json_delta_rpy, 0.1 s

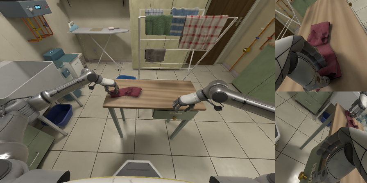R 467 -276 863, 5 -3 -100, 11 99 -3, 39, tips 14 23 134, 25 78 135, 7 79 135, -11 79 132. L 633 212 838, 3 -6 -100, -32 95 -7, 22, tips 15 -29 135, 25 -68 136, 6 -67 136, -11 -63 132. Base. Camera 134 2 1386, 69 2 -73, 3 -100 0

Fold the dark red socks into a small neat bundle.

{"right": {"position": {"x": -6.7, "y": 0.2, "z": -8.2}, "rotation": {"roll": -0.9, "pitch": -1.1, "yaw": 0.7}}, "left": {"position": {"x": 0.4, "y": -1.4, "z": 0.1}, "grip": 0.10, "thumb": {"thumb_x": 0.2, "thumb_y": -1.2, "thumb_z": 0.1}, "index": {"index_x": 0.0, "index_y": 1.9, "index_z": 0.1}, "middle": {"middle_x": 0.0, "middle_y": 1.6, "middle_z": 0.0}, "ring": {"ring_x": 0.0, "ring_y": 1.3, "ring_z": 0.2}}}
